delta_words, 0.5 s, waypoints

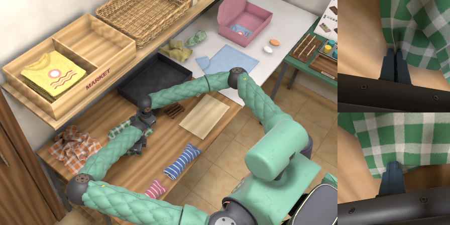R -69 1655 1156, 0 100 1, -72 -1 69, 0. L -105 1661 996, 0 100 0, 15 0 99, 2. Base. Camera 2474, 3 80 61, 100 -4 0

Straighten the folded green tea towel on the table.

R right 16 up 4 tipaway 1 tipleft 1 open 40 L down 4 tipaway 0 close 2 B500500500
